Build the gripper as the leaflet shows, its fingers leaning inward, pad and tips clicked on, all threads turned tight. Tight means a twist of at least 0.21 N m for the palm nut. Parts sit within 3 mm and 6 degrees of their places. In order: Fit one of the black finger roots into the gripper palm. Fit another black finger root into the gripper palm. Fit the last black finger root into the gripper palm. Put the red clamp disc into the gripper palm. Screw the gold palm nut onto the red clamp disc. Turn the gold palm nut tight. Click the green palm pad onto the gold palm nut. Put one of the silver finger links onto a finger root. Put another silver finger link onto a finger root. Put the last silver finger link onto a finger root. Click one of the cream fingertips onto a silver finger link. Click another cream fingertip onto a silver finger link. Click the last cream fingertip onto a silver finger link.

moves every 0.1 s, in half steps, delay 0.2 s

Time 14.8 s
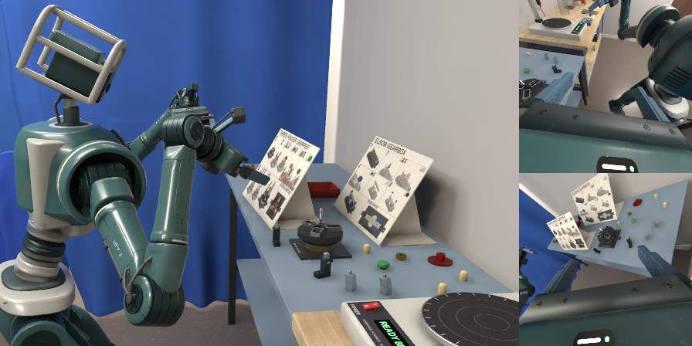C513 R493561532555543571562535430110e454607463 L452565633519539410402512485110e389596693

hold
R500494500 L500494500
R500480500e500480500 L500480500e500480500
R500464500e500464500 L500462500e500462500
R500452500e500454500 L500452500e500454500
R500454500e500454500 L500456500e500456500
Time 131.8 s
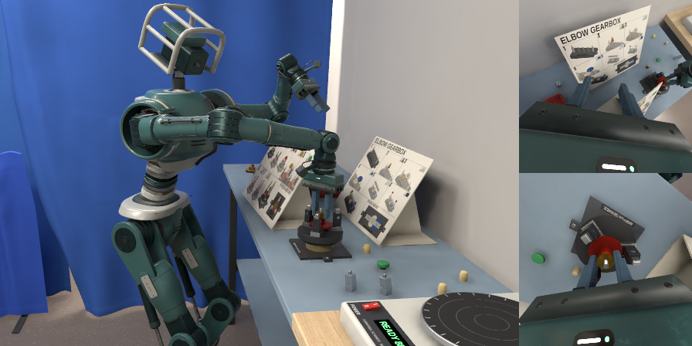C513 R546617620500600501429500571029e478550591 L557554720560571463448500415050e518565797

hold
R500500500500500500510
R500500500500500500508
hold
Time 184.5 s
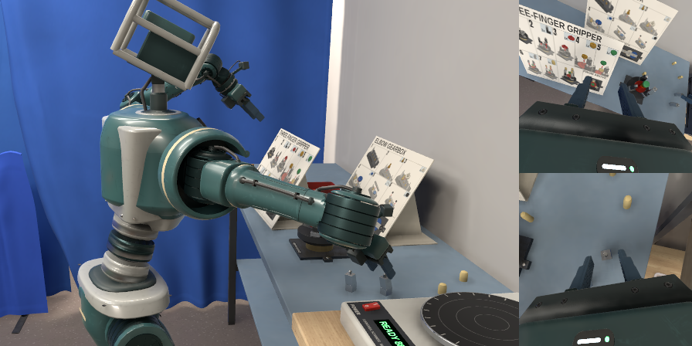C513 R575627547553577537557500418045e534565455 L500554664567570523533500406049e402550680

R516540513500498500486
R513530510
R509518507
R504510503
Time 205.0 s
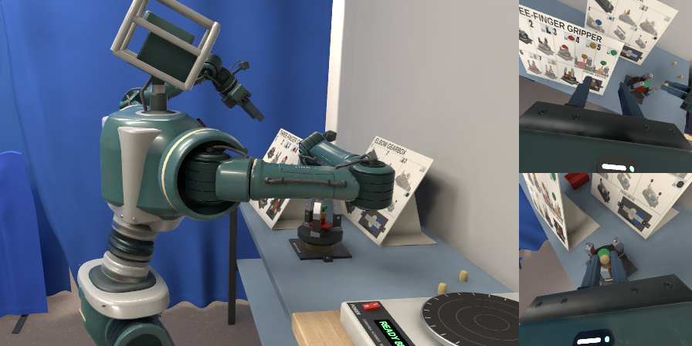C513 R544592612525564572595500468019e552562499 L500554664567570524533500406049e402549680

R473520520502504500500
R491520507
R498508502
R498502500
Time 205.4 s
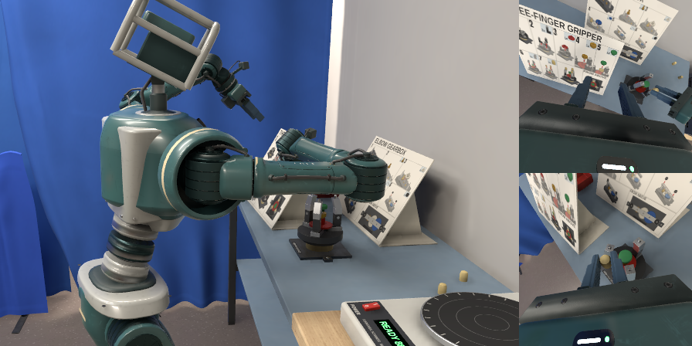C513 R534593619528564571593500463019e551562512 L500554664567570523533500406049e402549680

hold
hold
hold
hold
hold
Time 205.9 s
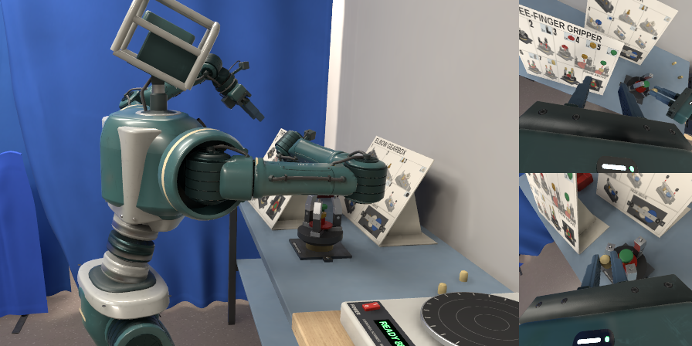C513 R534594619528564572593500464019e551563513 L500554664567570523533500406049e402549680

hold
R527498482
R550498465e504490444
R550510463e502496444
R532522474e499510464
R516522488
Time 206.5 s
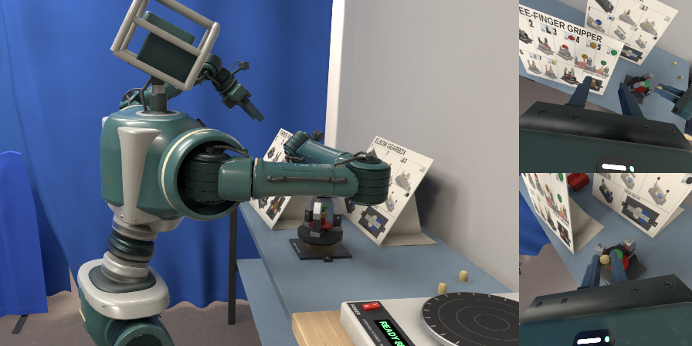C513 R541594615528564572593500464019e552563507 L500554664567570523533500406049e402549680

R505514497
R500512500
R500512500
R500516500
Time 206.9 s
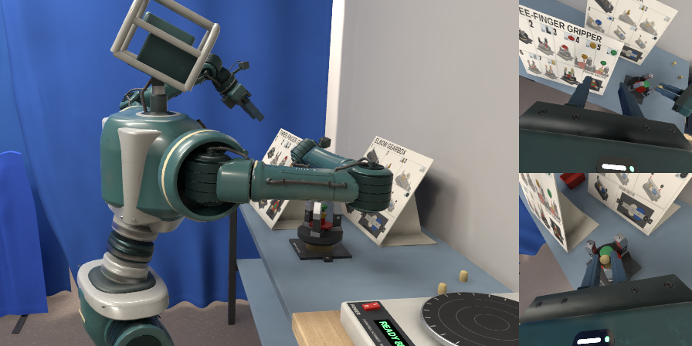C513 R543598613528564572593500464019e552564502 L500554664567570523533500406049e402550680

R500520500
R500518500
hold
hold
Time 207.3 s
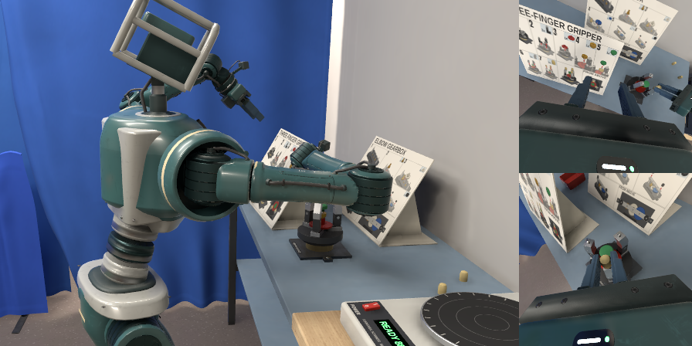C513 R543599613528563572593500464019e552566502 L499554664567570523533500406049e402550680

R500520498
R500524500
R500528500
R500524500
R500526498
